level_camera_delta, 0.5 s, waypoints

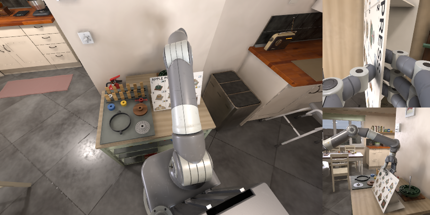R 124 649 745, 4 98 -20, -18 20 96, 0, tips 0 -11 175, 30 10 177, 0 10 177, -30 10 177. Base. Camera 907, 0 81 58, 100 0 0

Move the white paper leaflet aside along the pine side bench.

R523459372500500500501t500513494i500494498m500494498r500494498
